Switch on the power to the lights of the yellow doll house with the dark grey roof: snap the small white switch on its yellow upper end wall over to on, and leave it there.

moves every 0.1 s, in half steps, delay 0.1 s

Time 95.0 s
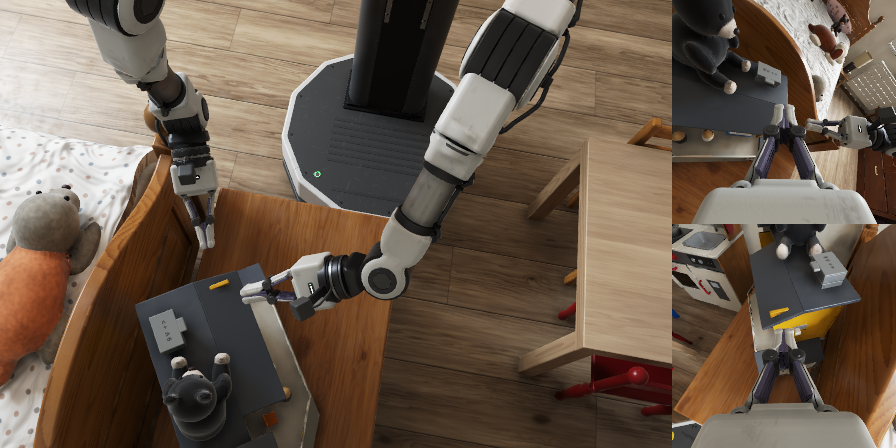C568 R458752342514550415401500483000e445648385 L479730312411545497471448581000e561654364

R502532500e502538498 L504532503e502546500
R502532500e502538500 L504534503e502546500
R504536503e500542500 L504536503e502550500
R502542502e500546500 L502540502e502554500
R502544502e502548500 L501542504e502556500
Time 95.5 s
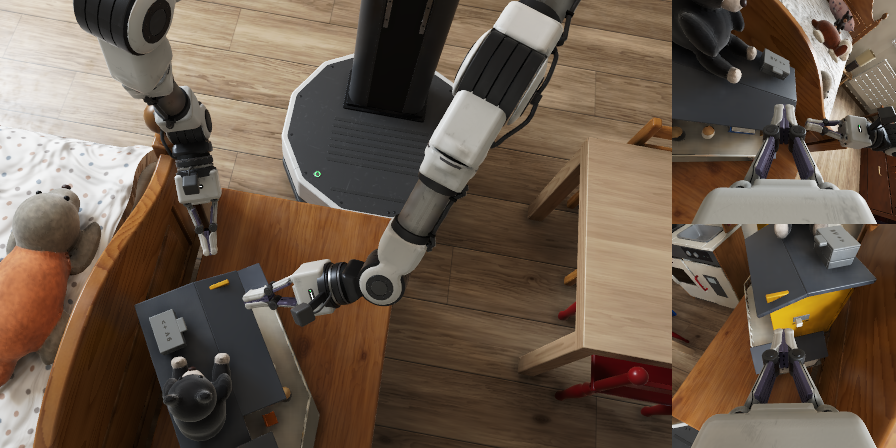C568 R458760342514550415401500483000e445655385 L480738312411545497471448581000e561661364

R502540500e502546498 L501540504e502552500
R502534500e500540500 L503534504e502546500
R502526502e498532502 L504524503e500536500
R502514502 L504512503
hold
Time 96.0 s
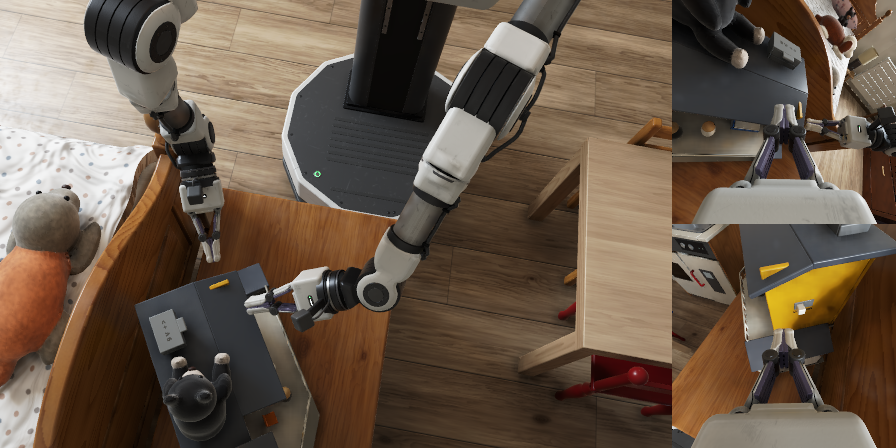C568 R458770342514550415401500483000e445664385 L480747313411545497471448581000e561670364

hold
L503500504
hold
hold
R502508482 L492514499498502500500
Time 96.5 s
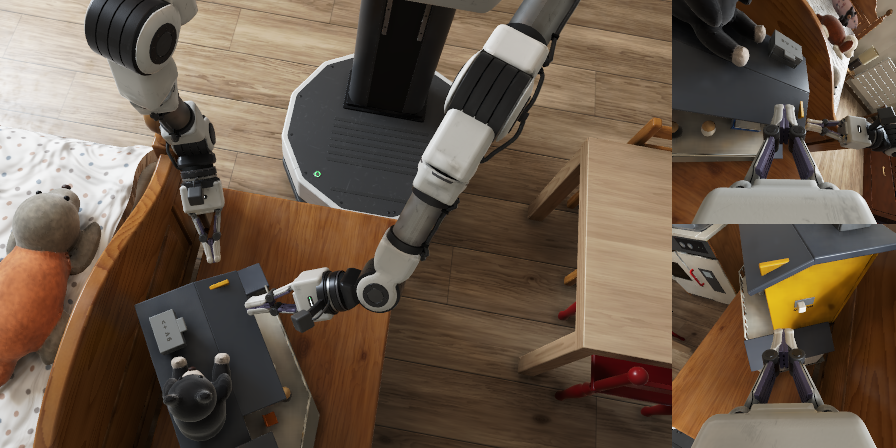C568 R458770342514550415401500483000e445665385 L480748313411545497471449581000e561671364

R505518462 L482530498
R507524446 L478544495
R505520448 L482542496
R499512460 L490532499
R496506473 L498520502
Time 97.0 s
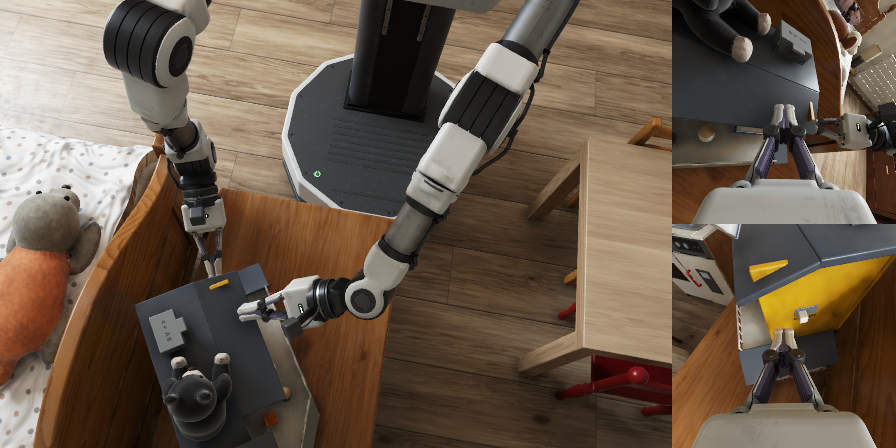C568 R458775332515550415401500483000e451669382 L475756311411545498472449581000e562688366

R490502485 L502516502
R485502488
R481502489
R481502491 L501516504
R477502489
